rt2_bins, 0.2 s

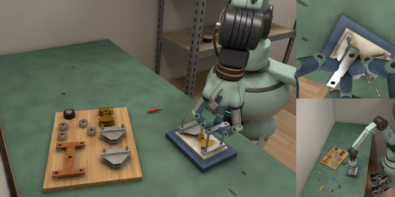R 394 179 91, 0 -4 -100, -19 -98 4, 14, tips 0 -19 132, 10 7 131, -11 7 131. Base. Camera 890 457 497, -59 -62 -52, -74 67 3

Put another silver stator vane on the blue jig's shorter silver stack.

0 128 128 124 128 128 128 254 128 128 128 128 128 128 128 128 128 128 128 128
